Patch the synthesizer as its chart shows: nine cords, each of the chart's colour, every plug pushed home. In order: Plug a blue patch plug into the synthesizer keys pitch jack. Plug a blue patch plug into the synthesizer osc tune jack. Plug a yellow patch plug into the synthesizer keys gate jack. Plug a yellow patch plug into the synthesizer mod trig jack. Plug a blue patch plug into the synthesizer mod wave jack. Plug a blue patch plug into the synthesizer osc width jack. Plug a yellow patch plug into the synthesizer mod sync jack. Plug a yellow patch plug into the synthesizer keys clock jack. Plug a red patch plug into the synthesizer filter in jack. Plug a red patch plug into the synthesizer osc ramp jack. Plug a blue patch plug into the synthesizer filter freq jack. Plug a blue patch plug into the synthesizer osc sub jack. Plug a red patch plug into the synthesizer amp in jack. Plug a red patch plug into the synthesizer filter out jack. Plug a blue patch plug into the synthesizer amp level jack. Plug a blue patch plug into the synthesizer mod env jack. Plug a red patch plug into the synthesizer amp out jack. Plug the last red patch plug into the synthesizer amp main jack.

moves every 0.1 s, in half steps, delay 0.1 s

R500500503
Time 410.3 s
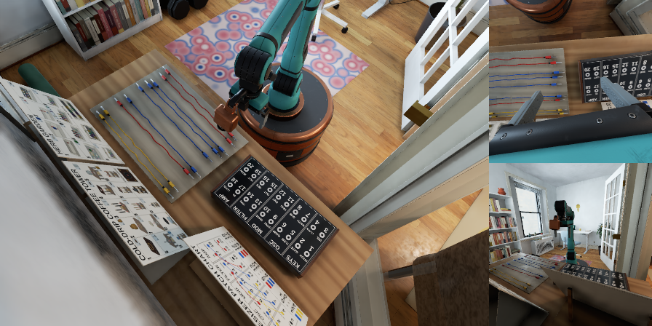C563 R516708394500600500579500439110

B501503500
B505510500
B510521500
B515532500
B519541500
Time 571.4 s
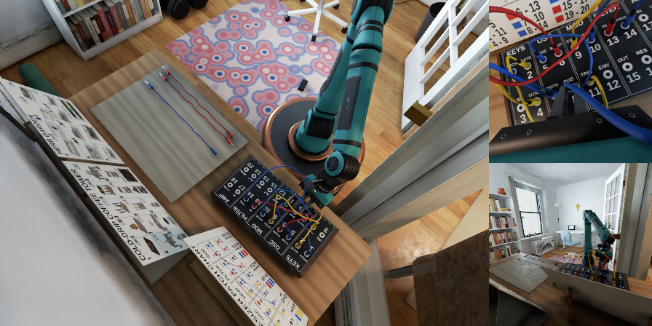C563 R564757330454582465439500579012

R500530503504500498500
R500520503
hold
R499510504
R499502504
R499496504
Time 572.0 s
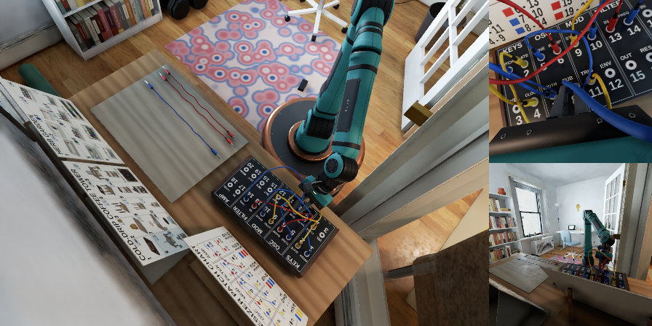C563 R564759330454582465439500579012

R500494503
hold
hold
R501494506500500500510
R501494506500500500506
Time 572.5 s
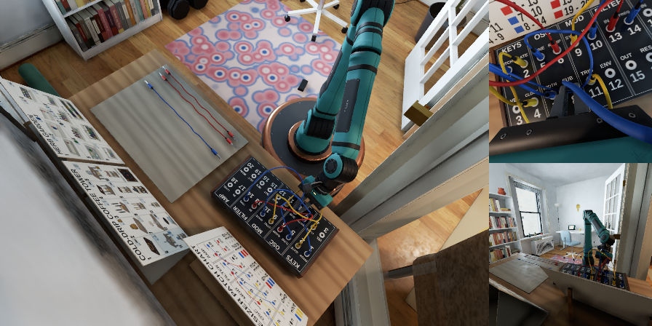C563 R564759329455583466439500579014

hold
hold
R500496500
R505490504
R511476509
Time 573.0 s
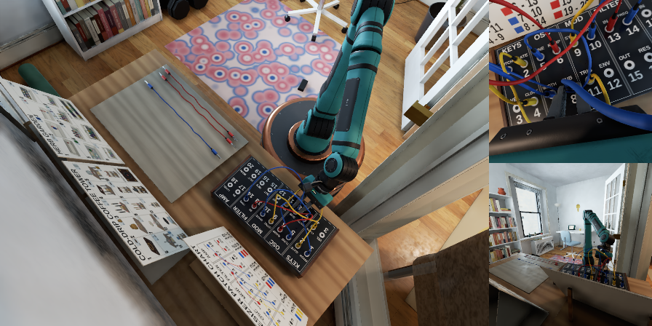C563 R564759330455583466439499579018

R522452517497500500500
R527424521496502499500
R523388520488504499500
R515360514481506495503
R504340511476510492500
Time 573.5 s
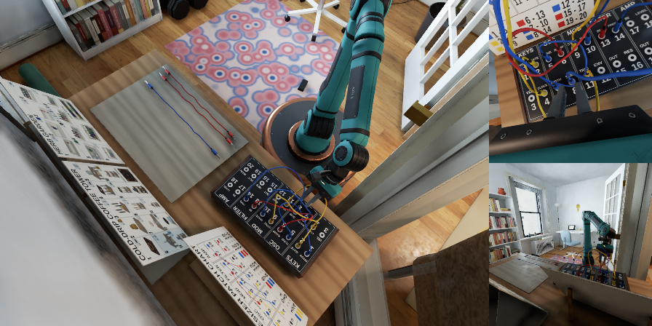C563 R569743333455581463440503580018

R493342520477514488500
R462372549486526478500
R433412580495536468500
R414462597504544460500
R410496602507544456500
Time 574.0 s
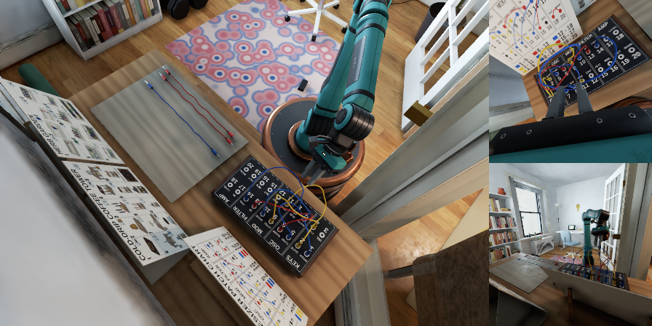C563 R559715345463585463462522590021

R412520599508544456500
R415530598509542454500
R417534595509542455500
R419540593507540455500
R421542588505540454500
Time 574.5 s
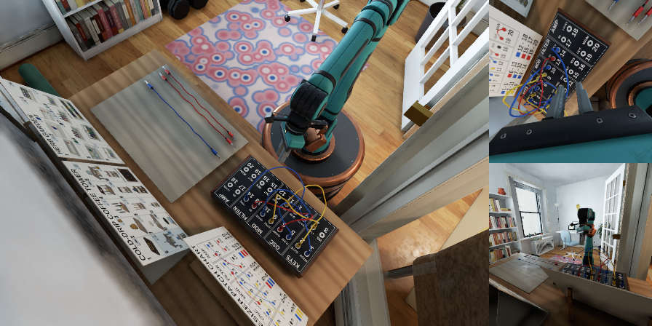C563 R540721366486596477501524597021

R422546586502538452500
R423550585498538450500
R425554585496536448500
R425558584492534448500
R425560582490534449500
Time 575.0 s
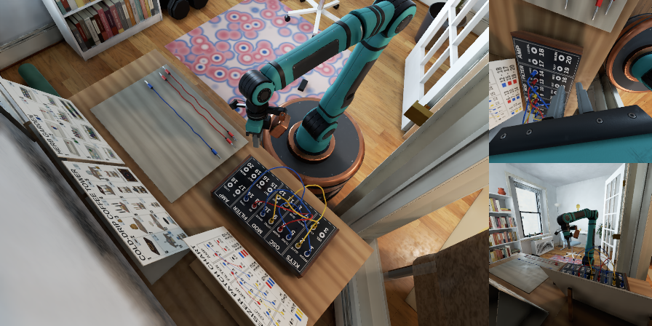C563 R523732385517595473536519591021

R425566583485534446500
R425570584482534442500
R429576581478532444500
R437582572478528448500
R452584559481522454500
